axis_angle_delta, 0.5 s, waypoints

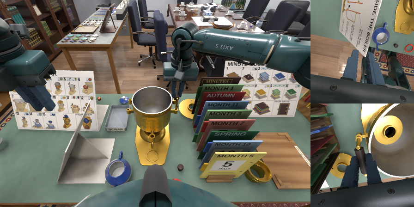R 521 -81 258, 1 1 -100, -2 100 1, 15. L 339 258 380, 1 0 -100, 0 -100 0, 16. Base. Head 0 45. Camera 111 0 611, 71 0 -70, 0 -100 0

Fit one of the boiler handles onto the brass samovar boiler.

right position: 0.0 0.0 -1.1; gripper: 0.0
base: 0.0 0.0 0.0
